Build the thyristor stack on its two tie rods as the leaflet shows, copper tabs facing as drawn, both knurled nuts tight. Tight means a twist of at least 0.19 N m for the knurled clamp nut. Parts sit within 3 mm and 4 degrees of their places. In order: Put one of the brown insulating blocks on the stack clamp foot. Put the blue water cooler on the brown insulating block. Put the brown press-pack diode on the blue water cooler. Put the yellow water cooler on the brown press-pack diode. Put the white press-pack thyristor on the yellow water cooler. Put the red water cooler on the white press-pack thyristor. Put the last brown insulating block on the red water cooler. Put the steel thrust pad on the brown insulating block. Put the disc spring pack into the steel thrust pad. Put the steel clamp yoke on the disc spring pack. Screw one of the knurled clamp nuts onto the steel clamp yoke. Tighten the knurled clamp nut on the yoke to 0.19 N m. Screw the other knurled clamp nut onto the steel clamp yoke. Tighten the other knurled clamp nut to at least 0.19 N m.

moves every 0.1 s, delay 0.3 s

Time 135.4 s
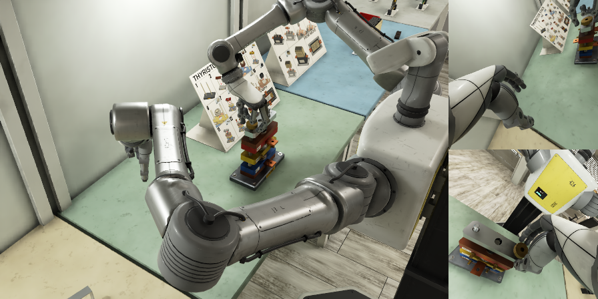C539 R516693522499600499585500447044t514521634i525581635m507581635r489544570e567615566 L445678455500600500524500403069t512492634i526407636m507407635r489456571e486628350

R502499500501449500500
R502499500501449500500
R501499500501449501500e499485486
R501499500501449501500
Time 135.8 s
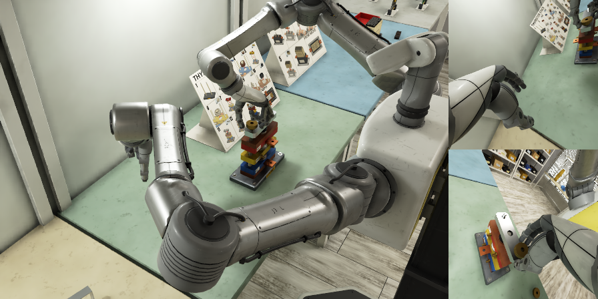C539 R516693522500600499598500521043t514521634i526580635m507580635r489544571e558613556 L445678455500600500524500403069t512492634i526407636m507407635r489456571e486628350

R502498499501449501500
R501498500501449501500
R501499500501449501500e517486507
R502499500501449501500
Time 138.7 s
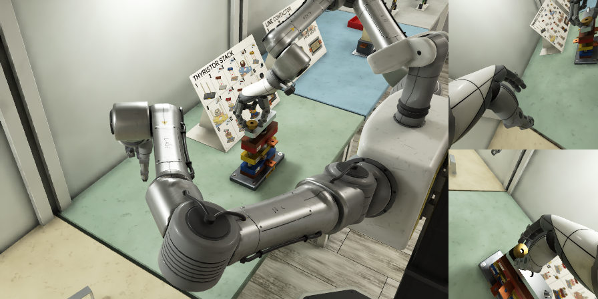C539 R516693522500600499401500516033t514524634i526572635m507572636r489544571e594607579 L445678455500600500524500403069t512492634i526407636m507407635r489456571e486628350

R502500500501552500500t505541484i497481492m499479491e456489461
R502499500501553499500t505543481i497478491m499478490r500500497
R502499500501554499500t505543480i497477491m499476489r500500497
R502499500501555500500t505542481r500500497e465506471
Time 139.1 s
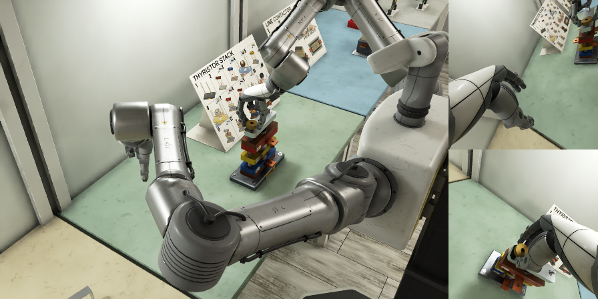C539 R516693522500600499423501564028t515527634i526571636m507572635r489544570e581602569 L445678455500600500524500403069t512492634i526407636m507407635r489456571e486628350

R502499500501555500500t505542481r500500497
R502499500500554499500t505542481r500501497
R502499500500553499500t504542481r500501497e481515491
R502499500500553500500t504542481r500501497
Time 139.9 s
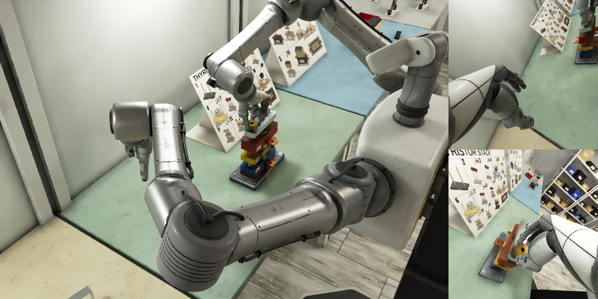C539 R516693522500600500570500571025t515529634i528570635m504571635r489545563e558608551 L445678456500600500524500403069t512492634i526407636m507407635r489456571e486628350

R502499499499554501500t504542481e514509523
R502499499500554501500t504542481
R502499499500554501500t503542481
R502499499499553501500t503542481e530500527
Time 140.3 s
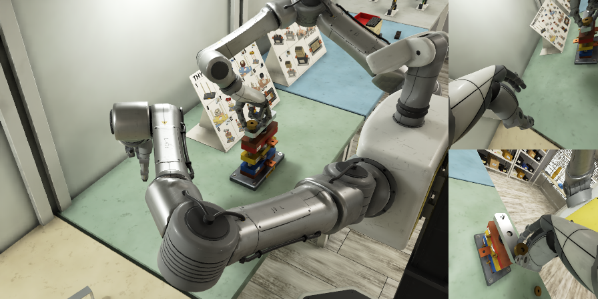C539 R516693522500600501600500498025t515529634i528570635m504571635r489546560e559614557 L445678456500600500524500403069t512492634i526407636m507407635r489456571e486628350

R501499499499553501500t503542480
R501499499499554501500t503542480
R501498499499553501500t503542480e541490520
R501498499499553501500t503542480
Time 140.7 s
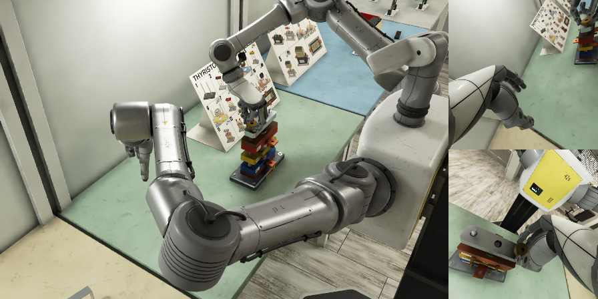C539 R516693522500600501566501425025t515529634i528570635m504571635r489546560e570614568 L445678456500600500524500403069t512492634i526407636m507407635r489456571e486628350

R500498499499552501500t503543480
R500498500499542501500t503543480
R500498500499530501500t503543480
R500498500500516501500t503543480
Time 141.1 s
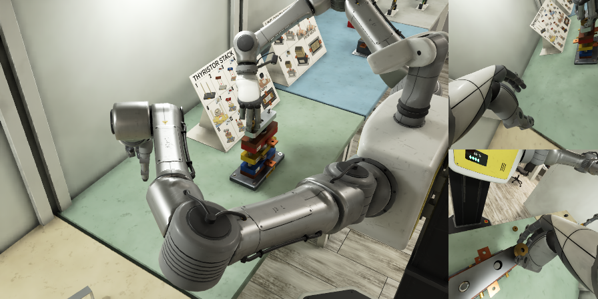C539 R516693522501600501490501400025t515529634i528569635m504570635r489546560e588609576 L445678456500600500524500403069t512492634i526407636m507407635r489456571e486628350

Rt503543480
Rt503543480i495478491
Rt502543480
Rt501533488i496483494m502482492
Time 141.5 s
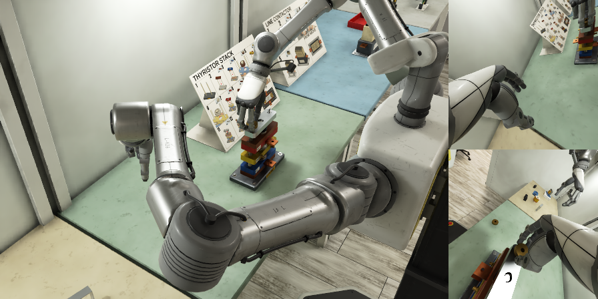C539 R516693522501600500446500416025t515528634i527569635m504570635r489546560e596603576 L445678455500600500524500403069t512492634i526407636m507407635r489456571e486628350

R500498500500498501500t500512497i499494498m501494498
R500498500500496501500t500499500i501500500m499500500
R501498500500495500500i500501500m499501500
R501499501500492500500i500501500
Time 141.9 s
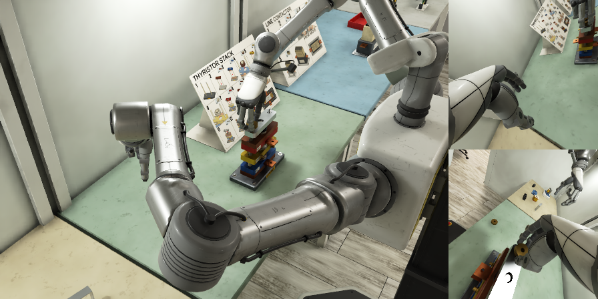C539 R516693522501600500445500416026t515528634i527569635m505570635r489546560e597603576 L445678455500600500524500403069t512492634i526407636m507407635r489456571e486628350

R501499500500480500500t500500499i500501500m500501500
R501499500500468500500t500498500i500503500m500503500e477515501
R501500500500457500500t499495500i499507500m500507500r500499503
R501500500500450500500t499494500i499508500m502508500r500499506
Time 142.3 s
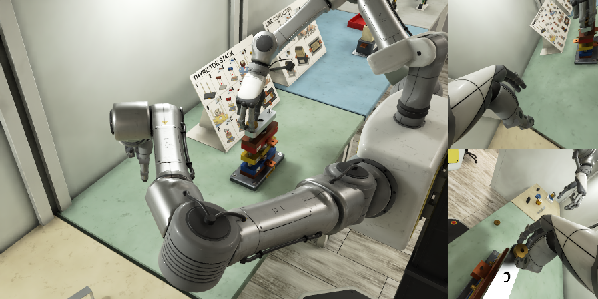C539 R516693522500600500455500411030t514526634i528571635m504572635r489546560e596604577 L445678455500600500524500403069t512492634i526407636m507407635r489456571e486628350

R501500500500447500500t499496500i498506500r500499507
R501500500501447500500t500499500m502502500r500499506
R502500500501447499500t500501500r500499505e456509473
R502500499501447499500m501500500r500499504
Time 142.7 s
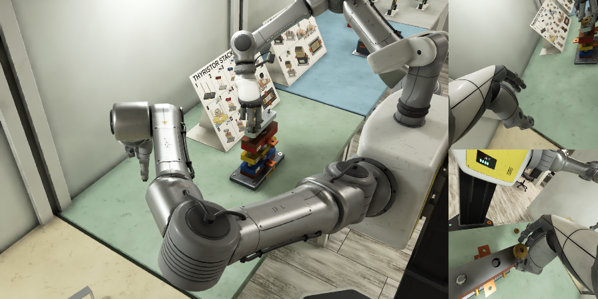C539 R516693522500600500520500402042t514520634i527579635m505579635r489545564e584611576 L445678456500600500524500403069t512492634i526407636m507407635r489456571e486628350

R501499499501447499500
R501499500501447499500e470500470
R502499500501447499500
R502500500502447500500
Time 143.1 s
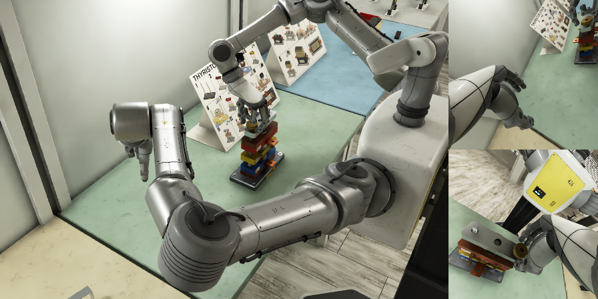C539 R516693521499600499584500445043t514521634i526580635m506580635r489544570e567615567 L445678455500600500524500403069t512492634i526407636m507407635r489456571e486628350

R502499500502446500500e488490477
R502499500501447500500
R501499500501447500500
R501499501501447500500e503485491
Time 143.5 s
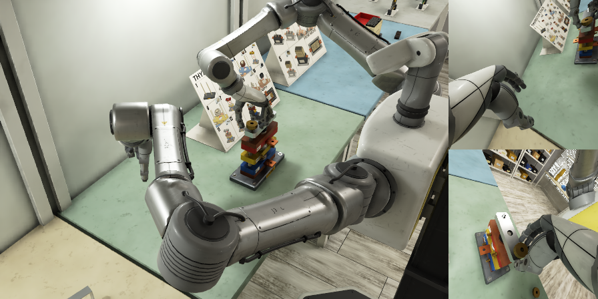C539 R516693522499600499598501522043t514521634i526580635m507580635r489544571e558614557 L445678455500600500524500403069t512492634i526407636m507407635r489456571e486628350

R501498501501447500500
R502498500501447500500
R502499500501447500500
R502499501501447501500e523489515
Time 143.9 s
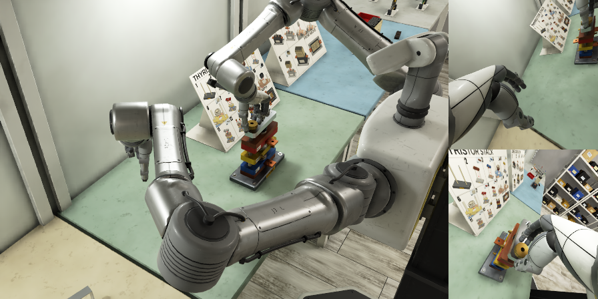C539 R516693522500600499552501585043t514521634i526580635m507580635r489544571e558608552 L445678455500600500524500403069t512492634i526407636m507407635r489456571e486628350

R502499501501447501500
R502498500500447501500
R502498500500448500500
R502499501500447500500e542509536
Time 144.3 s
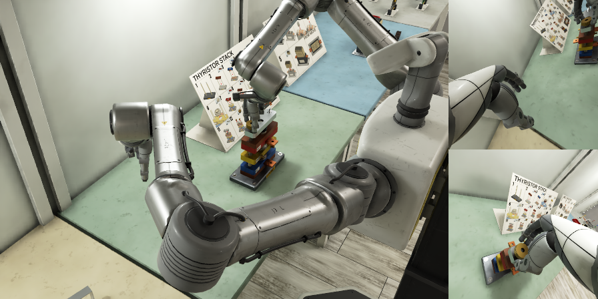C539 R516693522500600499475501597043t514521634i526580635m507580635r489544571e567602556 L445678455500600500524500403069t512492634i526407636m507407635r489456571e486628350

R501499501500447501500
R502499501499449501500
R502499501499458501500
R501499502499470501500e522515518
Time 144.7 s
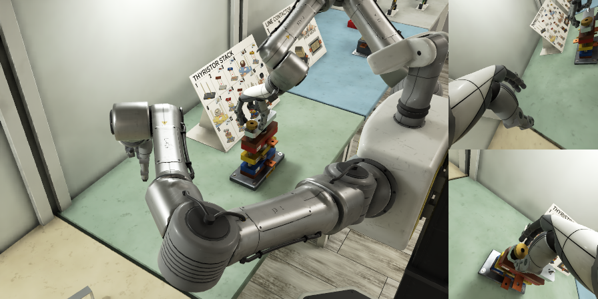C539 R516693521501600500413501550043t514521634i526580635m507580635r489544571e582603570 L445678455500600500524500403069t512492634i526407636m507407635r489456571e486628350

R500499501499484501500
hold
hold
hold
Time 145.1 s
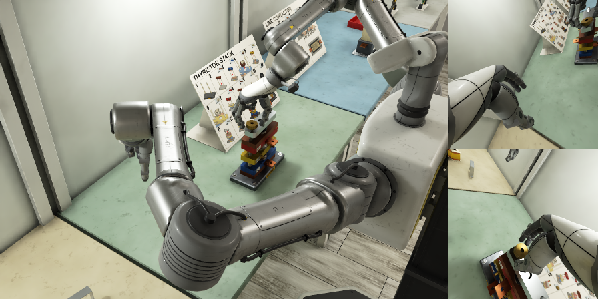C539 R516693522501600500400501497043t514521634i526580635m507580635r489544571e596610581 L445678456500600500524500403069t512492634i526407636m507407635r489456571e486628350

R502500501500501500500t500501500i500499500m500498500
R502501501500503500500t501504500i500495500m500495500
R501500500500504500500m500495500
R501499499500504501500t501504500i500495500m500495500
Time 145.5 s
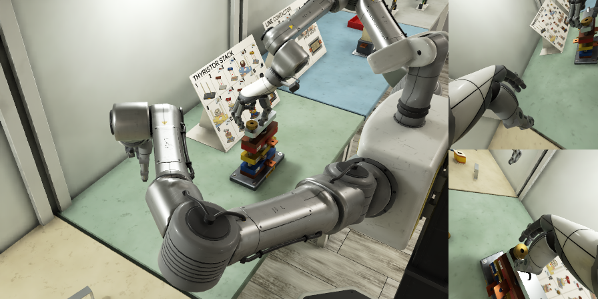C539 R516693522500600500400500495043t514521634i526580635m507580635r489544571e598611582 L445678455500600500524500403069t512492634i526407636m507407635r489456571e486628350

R502499500500504501500t500503500i500495500m500495500
R502500500500504500500t500503500i500495500m500495500
R501500500500507500500t500503500i500495500m500495500
R501499500500513500500t500506499i499497499m500496498
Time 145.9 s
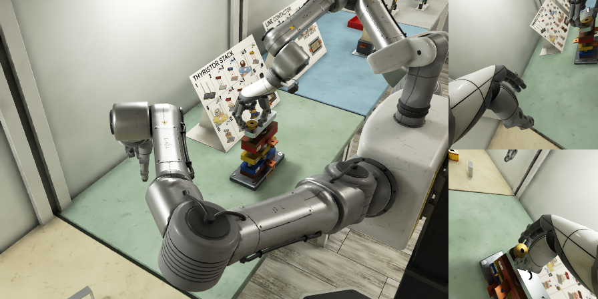C539 R516693522500600500400500501034t514524634i526575635m507574635r489544571e597611582 L445678455500600500524500403069t512492634i526407636m507407635r489456571e486628350

R502500500500526500500t502524493i498490496m500489495r500500498
R502500500501538500500t504539484i497482493m499482491r500500497e467484474
R502499499501546500500t505543481i497478492m499479490r500500497
R501498499501550500500t505542481m499479490r500500497e456487463
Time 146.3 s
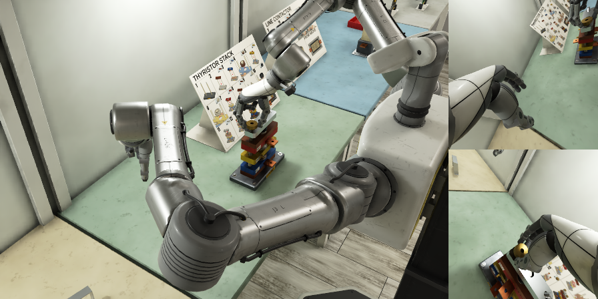C539 R516693522500600499402500518030t515526634i526572635m507572635r489544571e594609580 L445678456500600500524500403069t512492634i526407636m507407635r489456571e486628350

R501498500501551499500t505541482i497477492m500478490r500500497
R501499500501551499500t505541481r500500497e460497465
R501499500501551500500t505541481m499478490r500500497
R501499499501551500500t505542481i496478492r500501497
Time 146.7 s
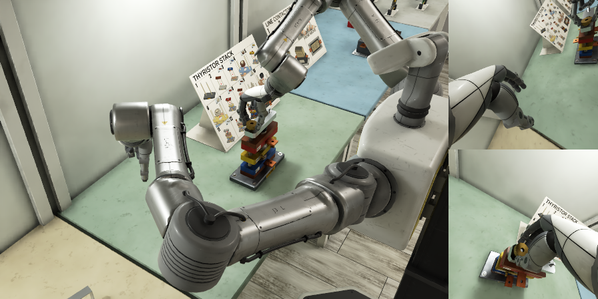C539 R516693522500600499436501577026t515529633i526571635m506571635r489544567e579603568 L445678455500600500524500403069t512492634i526407636m507407635r489456571e486628350

R501499499500551499500t505542481r500501497e474510480
R501499500500551499500t505541482r500501497
R501499500500551500500t505541482
R501499500500551500500t504541482r500501498
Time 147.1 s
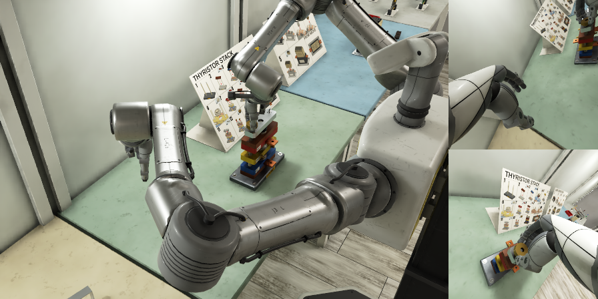C539 R516693522499600500508500600026t515529633i526571635m507571635r489545563e565603555 L445678455500600500524500403069t512492634i526407636m507407635r489456571e486628350

R501499500500551500500t504541482e491516503
R501499500499551500500t504541482
R501499500499551500500t504541482
R501499500499551500500t504541482e506512516
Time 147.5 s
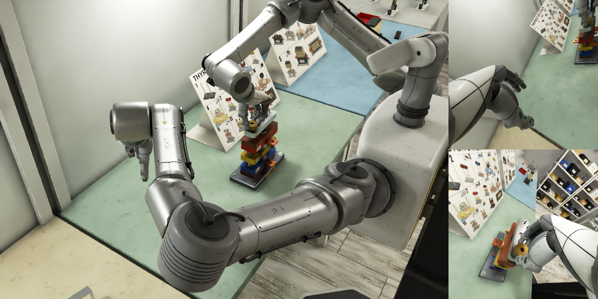C539 R516693522500600501575500566026t515529633i525571635m507571635r489546560e557609552 L445678455500600500524500403069t512492634i526407636m507407635r489456571e486628350

R501499500499551501500t504541482
R501498500500551501500t504541482
R501499500499551500500t504541482
R501499500499551501500t504541482e528501527
